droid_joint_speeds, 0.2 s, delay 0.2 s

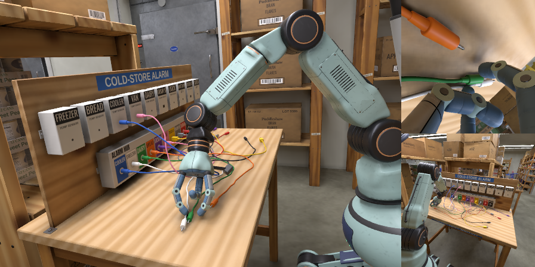R joints -21 18 103 42 47 -107, 423 314 14, -8 57 -82, -10 81 58, 33, tips 0 28 103, 19 12 146, -20 11 146. Torso joints 81. Base. Camera 166 853 371, 37 -89 -26, -93 -36 -8

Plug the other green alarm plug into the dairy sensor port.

[0.00, 0.04, -0.07, -0.03, 0.06, -0.02, 0.77, 0.000, 0.000, 0.000, 0.000, 0.000, 0.000, 0.000, 0.000, 0.000, 0.000, 0.000, 0.000, 0.00]
